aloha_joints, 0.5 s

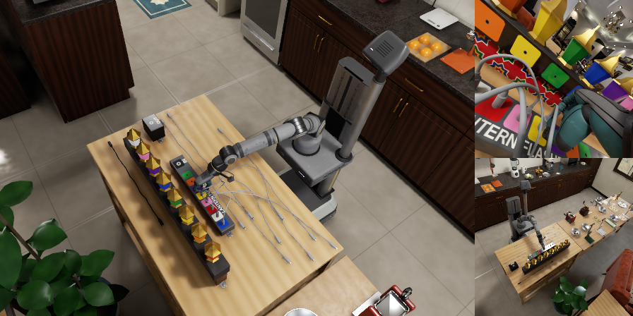R joints -22 48 -39 63 34 33 -1, 701 6 69, 15 5 -99, 96 -23 14, 0, tips 16 31 90, 16 45 92, 6 37 53. Torso joints 414. Base. Camera 1118 746 1444, -38 -47 -80, -82 57 5
[-0.392, 0.830, -0.682, 1.099, 0.592, 0.584, -0.022, 0.00, 0.016, 0.031, 0.090, 0.016, 0.045, 0.092, 0.006, 0.037, 0.053, 0.414, 0.000, 0.000, 0.000]

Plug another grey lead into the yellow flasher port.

[-0.384, 0.827, -0.674, 1.117, 0.594, 0.576, -0.037, 0.00, 0.017, 0.046, 0.081, 0.019, 0.029, 0.081, 0.006, 0.037, 0.053, 0.414, 0.000, 0.000, 0.000]
